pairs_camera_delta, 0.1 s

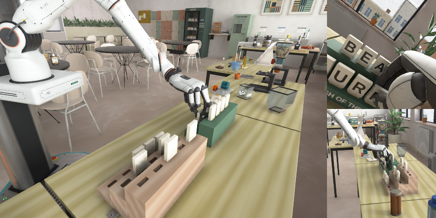R 158 18 756, 27 94 19, 71 -6 -70, 7, tips 21 52 175, 35 79 178, 9 81 178, -15 61 79, -31 60 72. Base. Camera 418, 2 -90 -43

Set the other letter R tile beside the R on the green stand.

position x=+2 y=+1 z=+0 rotation rx=-0.9 ry=+0.4 rz=-1.0 grip=-7 thumb thumb_x=+1 thumb_y=+7 thumb_z=-1 index index_x=-2 index_y=-4 index_z=-1 middle middle_x=+0 middle_y=-3 middle_z=-1 ring ring_x=+0 ring_y=+0 ring_z=+0 little little_x=+1 little_y=+0 little_z=+0 | base forward=+0 left=+0 turn_left=+0.0
